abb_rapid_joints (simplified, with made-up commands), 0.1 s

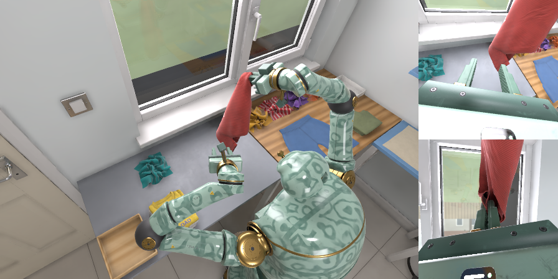R joints 164 16 -82 79 -131 109 10, 556 -37 556, 88 9 -47, -22 95 -22, 3. L joints 125 54 -51 143 114 -102 96, 453 130 344, 77 -43 -47, -49 -87 0, 46. Torso joints 138. Base. Camera 89 470 1049, 49 -37 -79, -55 -83 5
T_ROB_R: MoveAbsJ [164.3,15.7,-82.2,79.1,-130.5,109.2,10.4], v10, fine, tool0;
T_ROB_R: g_MoveTo 2.8;
T_ROB_L: MoveAbsJ [125.2,54.4,-50.9,143.3,114.0,-102.0,95.9], v10, fine, tool0;
T_ROB_L: g_MoveTo 45.9;
Set_torso [137.6];
Set_base [0.0,0.0,0.0];

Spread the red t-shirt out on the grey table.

T_ROB_R: MoveAbsJ [164.1,15.4,-81.7,78.6,-131.2,110.1,2.9], v20, fine, tool0;
T_ROB_R: g_MoveTo 0.3;
Set_base [0.0,-0.1,0.0];
